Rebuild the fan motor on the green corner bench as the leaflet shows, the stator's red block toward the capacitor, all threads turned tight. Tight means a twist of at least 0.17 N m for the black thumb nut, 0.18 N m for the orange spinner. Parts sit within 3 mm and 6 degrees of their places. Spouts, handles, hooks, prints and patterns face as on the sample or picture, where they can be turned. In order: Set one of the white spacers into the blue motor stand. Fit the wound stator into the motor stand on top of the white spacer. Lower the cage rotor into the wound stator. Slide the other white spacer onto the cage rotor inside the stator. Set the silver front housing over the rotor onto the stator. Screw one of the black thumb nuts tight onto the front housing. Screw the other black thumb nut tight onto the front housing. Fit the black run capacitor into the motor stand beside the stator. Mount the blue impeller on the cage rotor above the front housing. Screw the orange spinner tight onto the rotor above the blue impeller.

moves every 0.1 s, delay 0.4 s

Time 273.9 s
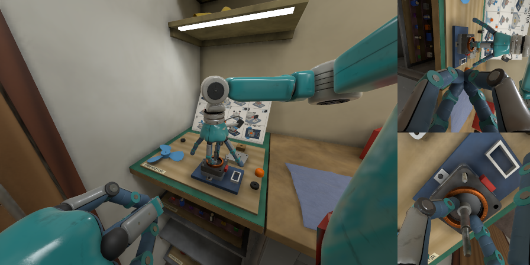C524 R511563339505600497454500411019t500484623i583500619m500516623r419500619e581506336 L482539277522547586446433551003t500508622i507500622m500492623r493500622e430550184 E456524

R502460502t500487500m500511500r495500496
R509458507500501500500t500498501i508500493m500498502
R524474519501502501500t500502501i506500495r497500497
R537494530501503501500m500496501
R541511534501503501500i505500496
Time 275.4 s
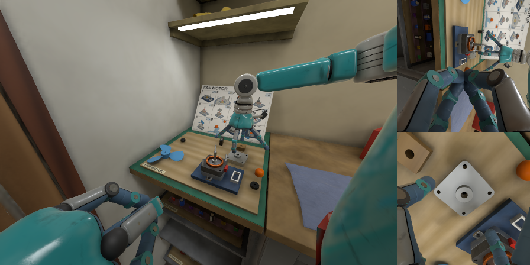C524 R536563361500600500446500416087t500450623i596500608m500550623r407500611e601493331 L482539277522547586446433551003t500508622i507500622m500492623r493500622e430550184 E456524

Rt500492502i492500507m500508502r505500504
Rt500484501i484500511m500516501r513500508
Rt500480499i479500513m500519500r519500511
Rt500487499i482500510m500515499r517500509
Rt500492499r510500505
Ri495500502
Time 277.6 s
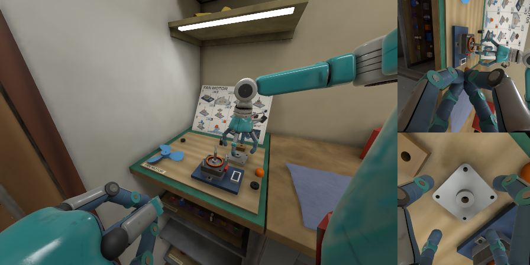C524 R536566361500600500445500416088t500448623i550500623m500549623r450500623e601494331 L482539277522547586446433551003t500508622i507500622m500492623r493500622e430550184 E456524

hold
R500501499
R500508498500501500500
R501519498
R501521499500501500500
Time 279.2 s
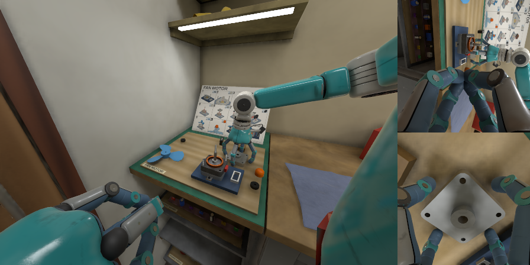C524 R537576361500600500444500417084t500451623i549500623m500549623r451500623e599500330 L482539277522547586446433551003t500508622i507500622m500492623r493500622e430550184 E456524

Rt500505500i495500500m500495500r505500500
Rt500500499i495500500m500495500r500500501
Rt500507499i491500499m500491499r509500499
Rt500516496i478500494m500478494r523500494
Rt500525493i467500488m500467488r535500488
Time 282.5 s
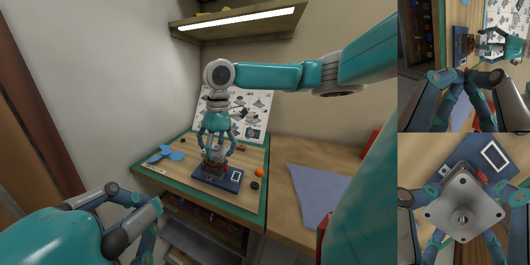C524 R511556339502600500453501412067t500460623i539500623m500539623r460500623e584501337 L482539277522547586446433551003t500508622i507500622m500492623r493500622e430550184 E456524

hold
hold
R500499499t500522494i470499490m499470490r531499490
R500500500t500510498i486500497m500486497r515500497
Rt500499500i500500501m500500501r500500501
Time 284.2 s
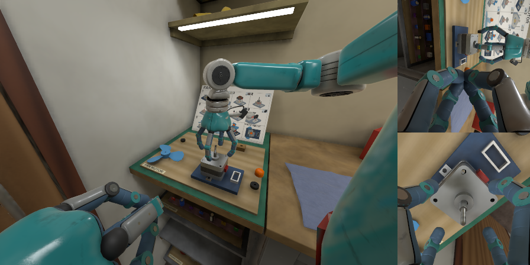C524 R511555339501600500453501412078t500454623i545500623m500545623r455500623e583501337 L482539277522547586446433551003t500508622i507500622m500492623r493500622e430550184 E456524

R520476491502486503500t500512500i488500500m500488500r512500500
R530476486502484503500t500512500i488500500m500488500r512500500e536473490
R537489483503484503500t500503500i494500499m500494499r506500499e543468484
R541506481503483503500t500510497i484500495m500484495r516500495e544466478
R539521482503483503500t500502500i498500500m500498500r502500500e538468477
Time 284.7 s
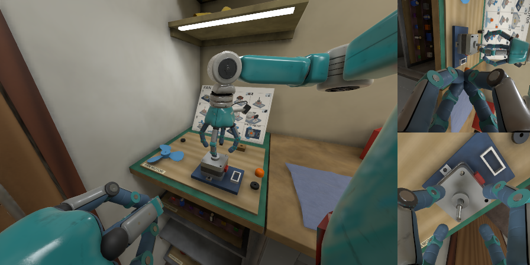C524 R514550337499600502462502407058t500465623i536500623m500536623r464500623e586498337 L482539277522547586446433551003t500508622i507500622m500492623r493500622e430550184 E456524

R534530483503483503500t500509497i488500496m500488496r512500496
R526536487503483503500t500499501i503500502m500503502r497500502
R520537491504483502500t500505499i492500498m500492498r508500498
R513531494503486502500t500496502i504500502m500504502r496500502
R507522496502491502500t500498502i504500502m500504502r496500502
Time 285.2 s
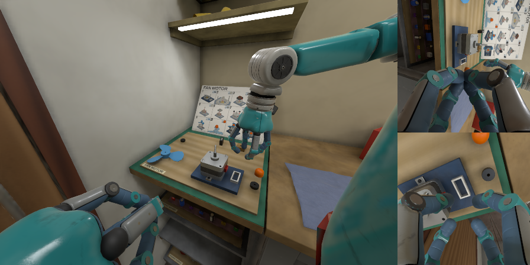C524 R533552329492599507491506401034t500476622i523500621m500523621r477500621e607481328 L482539277522547586446433551003t500508622i507500622m500492623r493500622e430550184 E456524

R503511499502495501500
hold
hold
hold
hold
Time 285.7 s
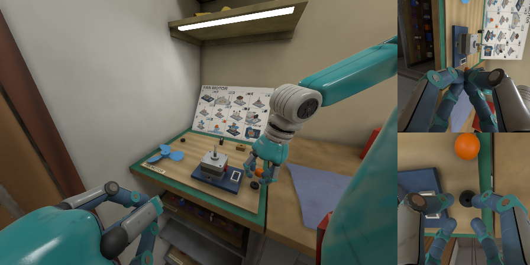C524 R541568325486599510515512402034t500476623i523500623m500523623r477500623e613481323 L482539277522547586446433551003t500508622i507500622m500492623r493500622e430550184 E456524

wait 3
Re503505497
Re506516491
R500499500e510522487
Re509525485
Re509528483
Re508532480
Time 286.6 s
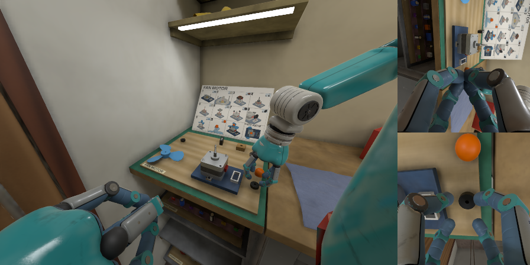C524 R541568325486598510516512402036t500475624i525500623m500525623r475500623e614483322 L482539277522547586446433551003t500508622i507500622m500492623r493500622e430550184 E456524

Re506534478
Re504535477
Re501535476
Re499525483
hold
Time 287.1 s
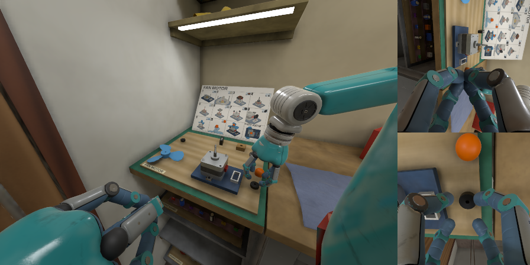C524 R541568325486598510516512402036t500475624i525500623m500525623r475500623e619496313 L482539277522547586446433551003t500508622i507500622m500492623r493500622e430550184 E456524

hold
hold
R500506499
R499514498
R499517498500501499500
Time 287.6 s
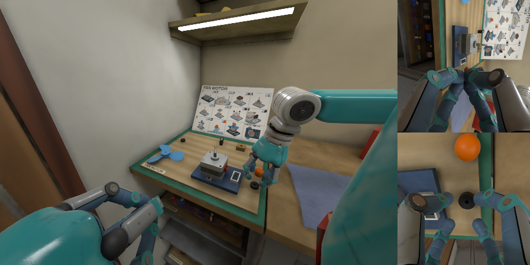C524 R541568325486598510516512402036t500475624i525500623m500525623r475500623e620510304 L482539277522547586446433551003t500508622i507500622m500492623r493500622e430550184 E456524

R500515499
R500509500500500500500
hold
hold
hold
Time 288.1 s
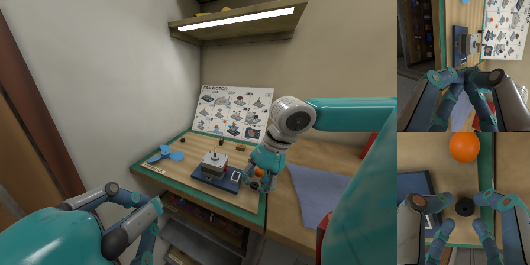C524 R541573325486599510516512402036t500475624i525500623m500525623r475500623e619513303 L482539277522547586446433551003t500508622i507500622m500492623r493500622e430550184 E456524

Rt500506500i494500500m500494500r505500500
hold
Rt500506500r506500500
Rt500506500i494500500m500494500r506500500
Rt500506500i494500500m500494500r506500500
Ri494500500m500496500r506500500
Rt500504498i496500498m500495498r504500498
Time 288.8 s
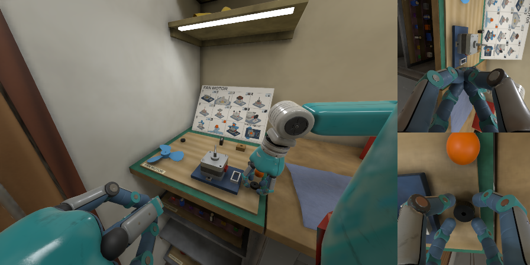C524 R541576325486599510516512402029t500479624i522500624m500522624r478500623e619514303 L482539277522547586446433551003t500508622i507500622m500492623r493500622e430550184 E456524

Rt500508495i490500494m500488494r511500494
Rt500512493i484500491m500482491r517500491
Rt500513493i483500490m500481489r518500490
R500494500500499500500i484500491m500482490r517500491
R498485501500496500500i484500492
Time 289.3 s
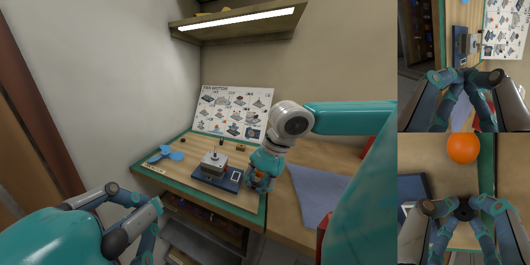C524 R541576325486599510516512402022t500483625i517500624m500518625r482500625e619514303 L482539277522547586446433551003t500508622i507500622m500492623r493500622e430550184 E456524

R494475505500489499500e497488515
R489465509500480497500e492481526
R483461514499473497500e485478534
R478463520499471497500e478481536
R473472525499470498500e472490533
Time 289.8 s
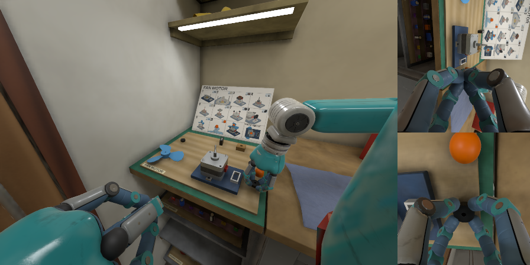C524 R541575325486599510517512402020t500484623i516500623m500517623r483500623e619512304 L482539277522547586446433551003t500508622i507500622m500492623r493500622e430550184 E456524

R469483527499470498500e467499530
R472493525499473499500
R479500519499477500500
R488503511499484500500
R495501503500492500500
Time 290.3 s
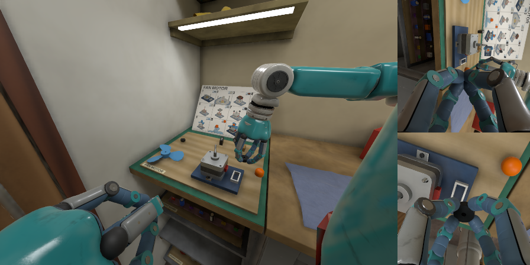C524 R531556334487599503561510421020t500484623i516500623m500517623r483500623e609503321 L482539277522547586446433551003t500508622i507500622m500492623r493500622e430550184 E456524

hold
R501499500
R501499500
hold
R500499499
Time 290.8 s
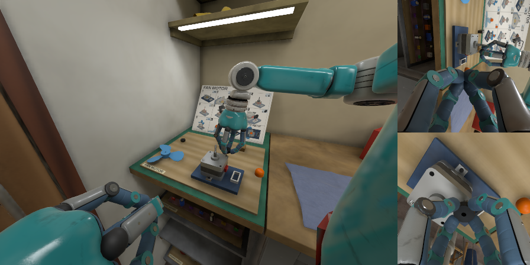C524 R521555342489599497585508448020t500484623i516500623m500517623r483500623e598505328 L482539277522547586446433551003t500508622i507500622m500492623r493500622e430550184 E456524

R500502499
R500506500
R500507500
R500505499
R500502499
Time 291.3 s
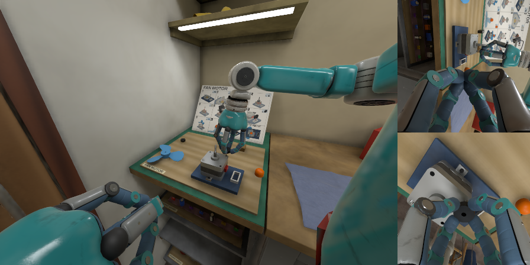C524 R521555342488599498585509448020t500484623i516500623m500517623r483500623e599505328 L482539277522547586446433551003t500508622i507500622m500492623r493500622e430550184 E456524

hold
hold
R501500499498505503500
R501500498496514505500
R501500498492531506500t500511495i484501492r516501492
R501500498488547505500e508516486
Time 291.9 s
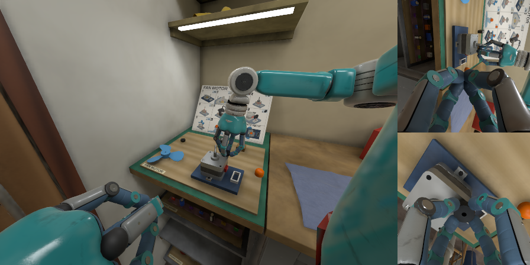C524 R521558342488599498585509448020t500484623i516500623m500517623r484500623e598506328 L482539277522547586446433551003t500508622i507500622m500492623r493500622e430550184 E456524

R501500498485556504500
R500501498484557503500
R500501497485557501500i485501493r516501492
R499500497485557498500
R499500497484556496500i486501493r517501491e494518492
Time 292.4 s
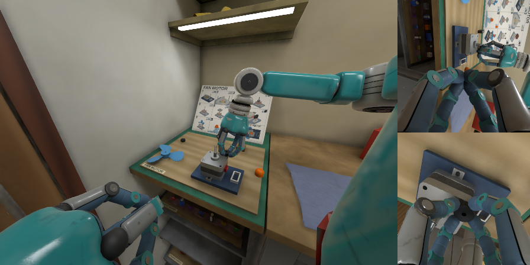C524 R521558342481598495563508423020t500484623i516500623m500517623r483500623e602509324 L482539277522547586446433551003t500508622i507500622m500492623r493500622e430550184 E456524

R499500497483556496500
R498500497484557497500
R498500497484557497500t500510495i486501493m499481489r517501491
R498500498484557497500t500509496i486501493m499480489r517501491e491519490
R498500498484556497500i486501493m499480489r516501492
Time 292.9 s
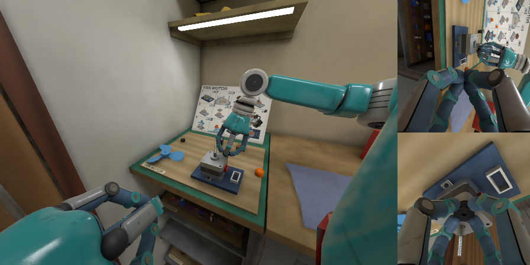C524 R521558342473596493456481412020t500485623i516500622m500518624r483500623e602517318 L482539277522547586446433551003t500508622i507500622m500492623r493500622e430550184 E456524

R498500498484556497500i485502492m499480489r515502492
R498500498484557497500i484502492r515502493e493511494
R498500498484557496500i484502491r514502493e496507497
R498500498484557496500i483502491r514502494e499502499
R498500499484556497500i483502491r513502495e500500499
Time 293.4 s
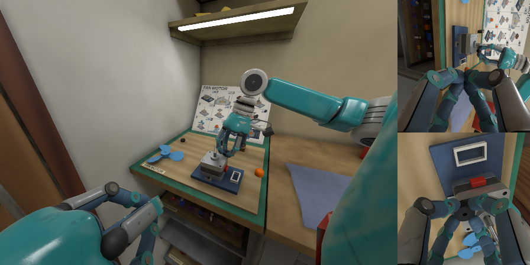C524 R521558342473596493404473499020t500485622i517500623m500518624r484500622e598525314 L482539277522547586446433551003t500508622i507500622m500492623r493500622e430550184 E456524

R499500499485556497500i483502491r513502495e500501498
R499500499485557497500i483502491m500481490r513502495e501501499
R499500499485557497500i482502490m500482490r512502495e500503498
R499500499484557497500t500511495i482502490r512502495e501500499
R499500499484557497500i482502491r512502496e500501499
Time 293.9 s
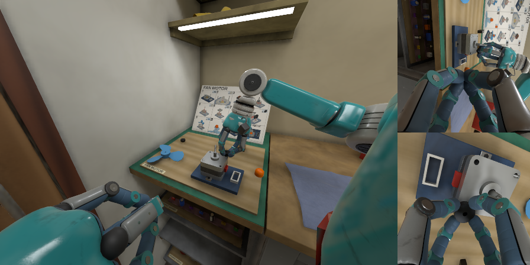C524 R521558342474596492451494587020t500485623i517500624m500518624r484500621e597528313 L482539277522547586446433551003t500508622i507500622m500492623r493500622e430550184 E456524

R499500499485556496500i482502490r512502495e500501499
R500500499485556496500i483502490m500483492r512502495e501500499
R500500498485556497500t500512494i483502491r513502495e500502497
R500500498486553497500i483502491m501484493r513502495
R500500498490534498500i484502491m501484493r513502494
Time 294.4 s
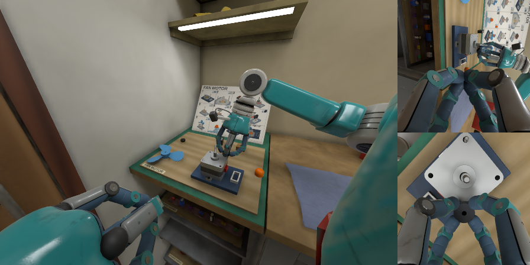C524 R521558342473596492550521584020t500484624i517500624m500516622r484500622e597528313 L482539277522547586446433551003t500508622i507500622m500492623r493500622e430550184 E456524

Ri484502491m501484493r514502494
Ri484502492m501484493r514502494
Ri484502492m501485493r514502493
Rt500509495i488501494m501488495r511501495
R500501498500499502500t500503499i496500499m500496499r504500499
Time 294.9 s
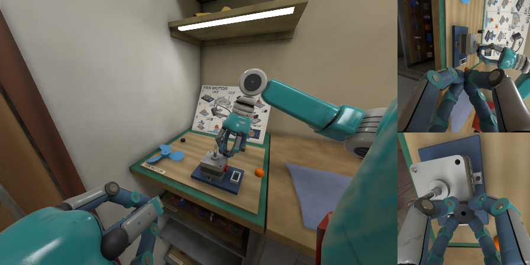C524 R521558342473596492596527507020t500483624i516500623m500516622r483500623e595530311 L482539277522547586446433551003t500508622i507500622m500492623r493500622e430550184 E456524

R500501498500496504500t500499500i501500500m500501500r499500500
R500502498501488506500t500498500i502500500m500502500r498500500
R500502499504479507500t500497499i503500499m500503500r496500499
R500502499510465508500t500496500i504500500m500504501r495500500
R500501499515453510500t500495499i505500500m500508501r495500500
R500500500518447509500m500508501
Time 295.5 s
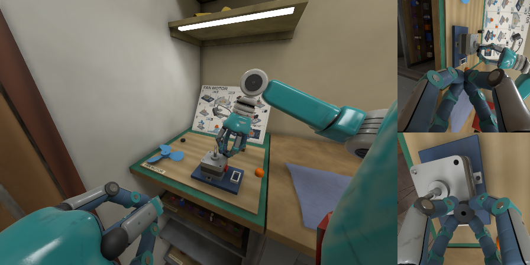C524 R521558342471595492595530507022t500482624i518500623m500517622r483500624e596531311 L482539277522547586446433551003t500508622i507500622m500492623r493500622e430550184 E456524

R501499500520447507500i502500500m500507501
R500498500520447506500m500500501
R500498499520447506500
R500499500520447506500
R501499500520447506500m500498500
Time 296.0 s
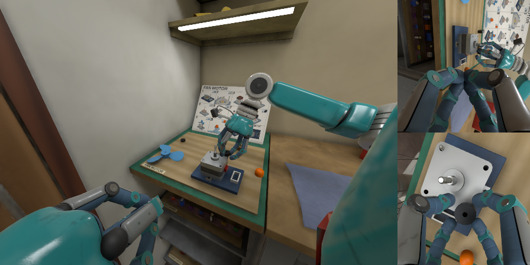C524 R521559342463592489563533570034t500477623i523500623m500524622r477500623e601526311 L482539277522547586446433551003t500508622i507500622m500492623r493500622e430550184 E456524

R500499500520447506500
R500499499520447506500
R500498499520447506500
R500498500520447506500e502492504
R500499500520447506500
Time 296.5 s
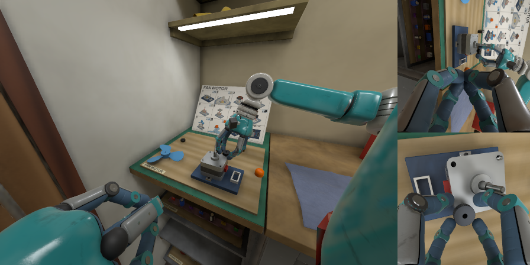C524 R521559342463592489472500596035t500476623i524500623m500524623r477500623e605518315 L482539277522547586446433551003t500508622i507500622m500492623r493500622e430550184 E456524

R501499500520448506500
R501499500520447506500
R500499499520447506500
R500499499520447506500
R500499500520447506500
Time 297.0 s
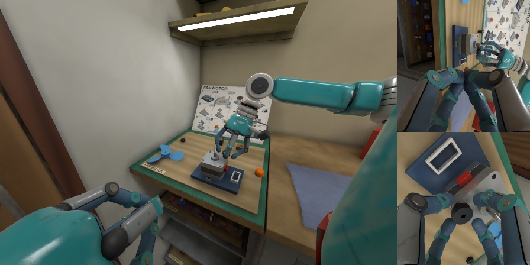C524 R521559342463592489409467526035t500476623i524500623m500524623r477500623e607513318 L482539277522547586446433551003t500508622i507500622m500492623r493500622e430550184 E456524

R500499500520447506500
R500498500520447506500e502494502
R501498499520447506500
R500499499520447506500
R500499500521447505500
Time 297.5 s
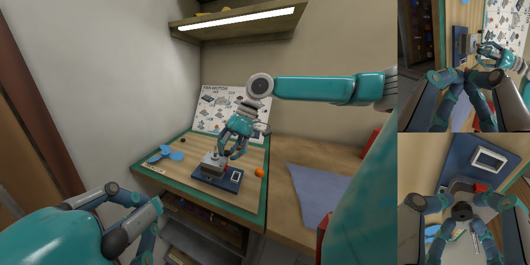C524 R521559342464592489437466430035t500476623i524500623m500524623r477500623e608506320 L482539277522547586446433551003t500508622i507500622m500492623r493500622e430550184 E456524

R500499500520447503500
R500498500520447501500
R500498499518450500500
R500499499511468500500
hold
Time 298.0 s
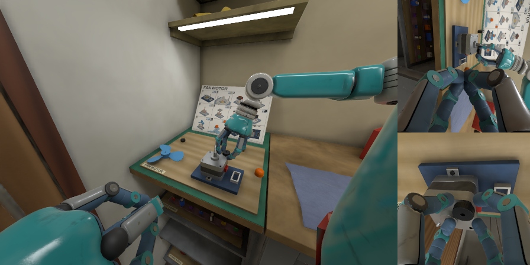C524 R521559342464593489528499404035t500476623i524500623m500524623r477500623e608502322 L482539277522547586446433551003t500508622i507500622m500492623r493500622e430550184 E456524

hold
hold
R500499500500501500500t500505500i495500500m500495500r505500500
R500499500500503499500
R500498500499508498500m500495500r505500500e497505500
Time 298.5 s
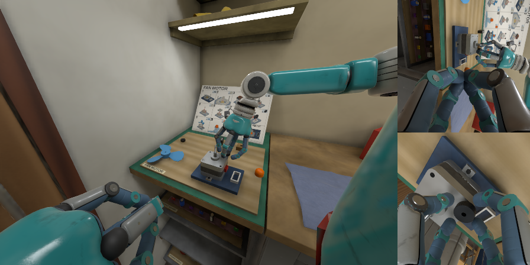C524 R521559342470595491581520445035t500476623i524500623m500524623r477500623e606499325 L482539277522547586446433551003t500508622i507500622m500492623r493500622e430550184 E456524

R500498500496515497500t500505500i495500500m500494500r505500500
R500499500491531496500t500504500i499500500m500495500r505500500
R500499500487547495500t500505500m500499500r505500500
R501499499486555495500t500502499i495500498m500495498r504500498
R501499499485556495500t500505497i488500495m500488494r509500495
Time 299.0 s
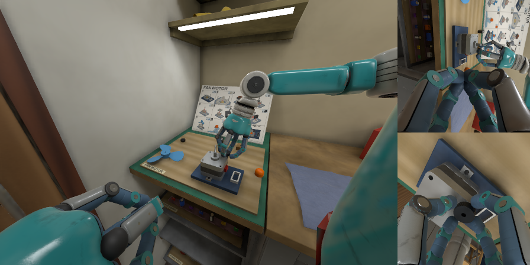C524 R521559342471595492576518438025t500481623i520500623m500519623r481500623e606500325 L482539277522547586446433551003t500508622i507500622m500492623r493500622e430550184 E456524

R501499499485557496500t500509495i483500492m500483491r514500492
R501499499485557496500t500510495i483500492m500483491r516500491e499514494
R500499499484557496500t500506497i488500495m500488494r511500494
R500499499484557496500t500507497i487500494m500486493r512500494
R500498498484557496500i485500493m500484492r513500493
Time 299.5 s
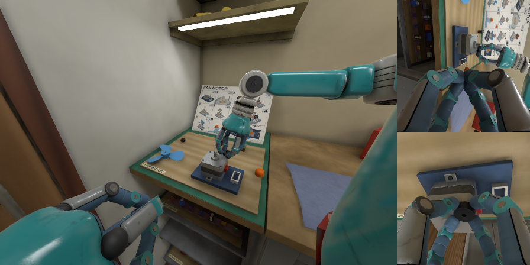C524 R521559342473596492500492400021t500483623i519500623m500517624r483500623e605503324 L482539277522547586446433551003t500508622i507500622m500492623r493500622e430550184 E456524

R500498498484556496500t500508497i484500492m500482491r515500493
R500498498484556496500m500482490
R500498498484557496500r514500494e496517492
R499498498484557497500
R499498498484557497500
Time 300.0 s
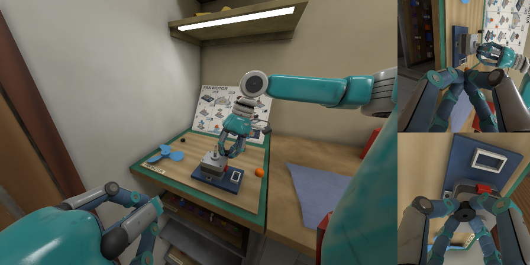C524 R521559342473596493420473446020t500484622i518500623m500518624r484500622e604510321 L482539277522547586446433551003t500508622i507500622m500492623r493500622e430550184 E456524

R499498498484557497500i483501491r512501495
R499498499484557497500
R498498499485556497500
R498498499485556497500t500509496i482501490m501483491r511501496
R498498499484557497500
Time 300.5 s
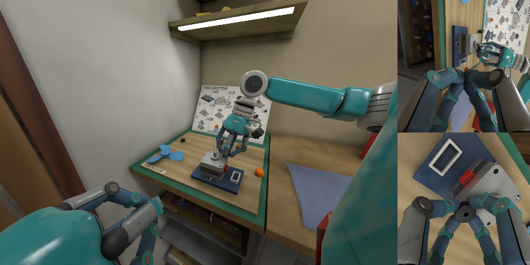C524 R521559342473596492421483558020t500484622i519500624m500517624r486500621e602518318 L482539277522547586446433551003t500508622i507500622m500492623r493500622e430550184 E456524

R498498499484557497500
R498498500485557497500i481501490m501484492r510501497e493511494
R498498500485557497500t500510495m501485492e497506497
R498498500485557497500i482501490m501485493r510501496e499502499
R499498500485557497500m502486493e500500499
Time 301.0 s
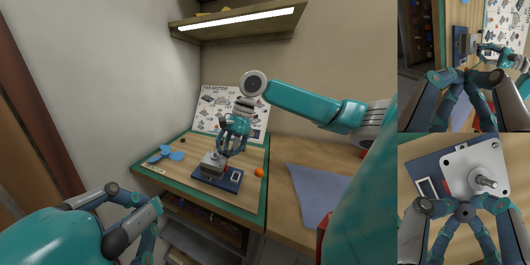C524 R521559342474596492501508600020t500483623i519500624m500516623r486500621e598526314 L482539277522547586446433551003t500508622i507500622m500492623r493500622e430550184 E456524

R499498500485556497500t500511494m502486494r511500495e499502498
R499499500486553497500m502486494
R499498501491534498500m502486494
R500498501497513500500i484500491m502486494r512500495
Rm502486494
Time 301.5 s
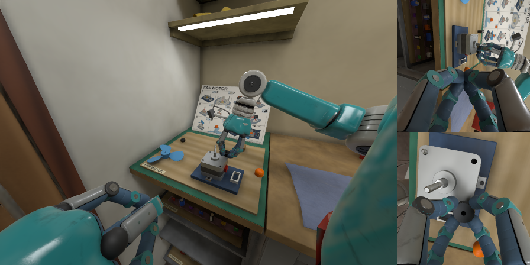C524 R521559342474596492590528534020t500482624i518500624m500516622r485500622e596529312 L482539277522547586446433551003t500508622i507500622m500492623r493500622e430550184 E456524

Rm502486494r513500494
Rt500509496i488500495m501490496r510500496
R500499500500498503500t500503499i496500499m500496499r503500499
R500499501500496505500t500499500i501500500m500501500r499500500
R500499501502489506500t500498500i502500500m500502500r498500500
R500500500506479507500t500497500i503500500m500503500r497500500
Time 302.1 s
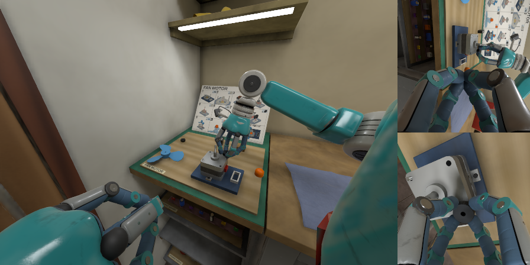C524 R521559342473596492596526492020t500482623i517500623m500516622r484500623e594532311 L482539277522547586446433551003t500508622i507500622m500492623r493500622e430550184 E456524

R501500500511464508500t500496499i504500499m500504500r496500499
R501500500515452509500t500496500i504500500m500506501r495500500
R500500500518446508500m500506501
R500499500520446507500t500499500m500503501
R500499500521446507500
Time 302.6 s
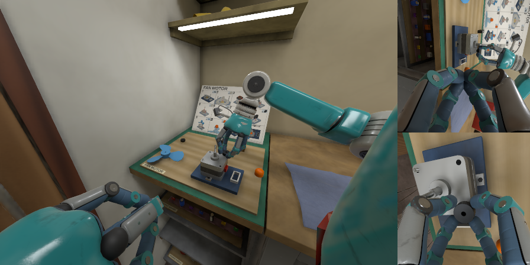C524 R521559342466594490592535516026t500480624i520500623m500519622r481500623e597531310 L482539277522547586446433551003t500508622i507500622m500492623r493500622e430550184 E456524

R501499499521446506500m500499500
R501499499520446506500m500499500
R500498500520446506500
R500499500520446506500
R500499500521446506500
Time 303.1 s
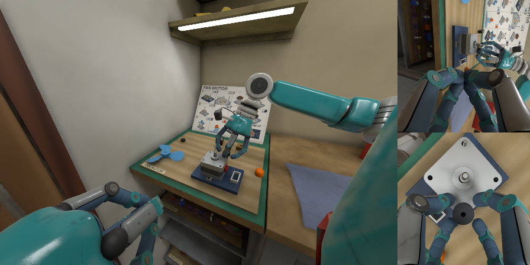C524 R521559342463592489539526588034t500477623i523500623m500524623r477500623e603524312 L482539277522547586446433551003t500508622i507500622m500492623r493500622e430550184 E456524

R500499499521446506500e503491504
R500498499521446506500
R500498500520446506500
R500498500520446506500
R500499500521446506500
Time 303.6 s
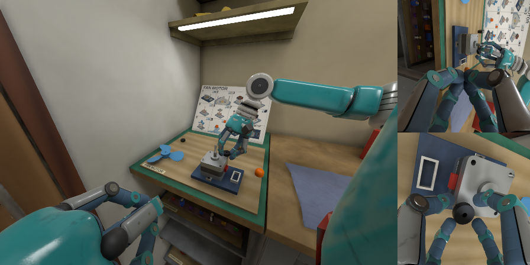C524 R521559342463592489437484576033t500477623i523500623m500524623r477500623e606516316 L482539277522547586446433551003t500508622i507500622m500492623r493500622e430550184 E456524

R501499499521446506500
R501499499521446506500e501493503
R500499500520446506500
R500499500520446506500
R501499500521446506500
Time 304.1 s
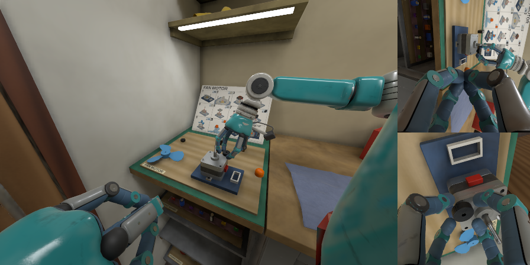C524 R521559342463592489408462491033t500477623i523500623m500524623r477500623e608510319 L482539277522547586446433551003t500508622i507500622m500492623r493500622e430550184 E456524

R500499499521446506500
R500499499521446506500
R500498500521446505500
R500498500521445503500e497495505
R500498500520445501500
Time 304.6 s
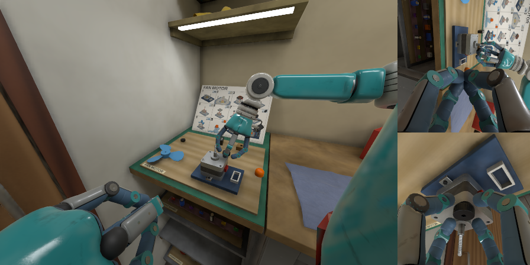C524 R521559342463592489476479405033t500477623i523500623m500523623r477500623e608505321 L482539277522547586446433551003t500508622i507500622m500492623r493500622e430550184 E456524

R500499499518449500500
R500499500512468500500
hold
R501499499501498500500
hold
